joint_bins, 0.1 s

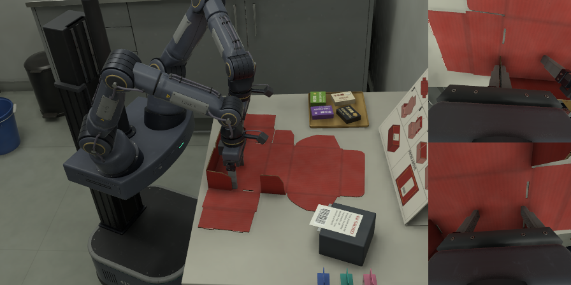R joints -21 37 -9 85 -16 64 5, 511 -125 835, 0 0 -100, 28 -96 0, 94. L joints -16 35 18 87 -25 75 60, 445 31 876, -7 -2 -100, 30 -95 0, 3. Torso joints 362. Base. Camera 1131 -1152 1885, -44 66 -61, 87 48 -10

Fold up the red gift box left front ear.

128 128 128 128 128 128 128 219 128 128 128 128 128 128 128 57 128 128 128 128
